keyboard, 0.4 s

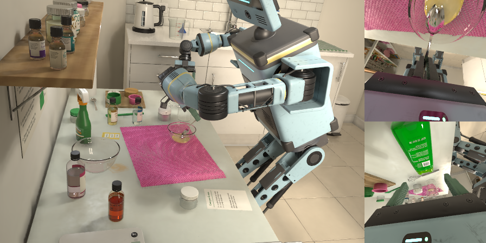R 72 615 1794, 2 76 -64, 100 -1 3, 92. L 126 593 1310, 63 78 6, -9 0 100, 9. Base. Camera 714, 5 43 90, 99 -10 0

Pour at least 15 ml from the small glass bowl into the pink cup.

L> d6 r1 w20 x8
